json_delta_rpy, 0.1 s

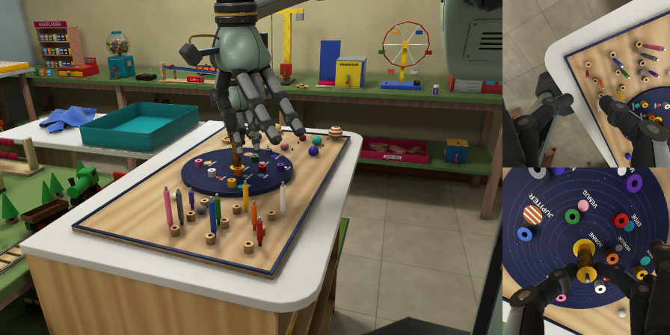R 575 24 96, -5 4 -100, -72 69 6, 17, tips 0 -18 144, 23 78 145, 0 16 146, -23 78 145. L 406 358 255, 0 -1 -100, 89 -45 0, 30, tips 0 25 145, 23 -101 131, 0 -23 147, -23 -101 131. Base. Camera 162 891 435, 36 -84 -40, -92 -38 -3

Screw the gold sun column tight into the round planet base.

{"right": {"position": {"x": 0.4, "y": -0.5, "z": 0.0}, "rotation": {"roll": -0.1, "pitch": 0.0, "yaw": -11.8}, "grip": 0.01}}
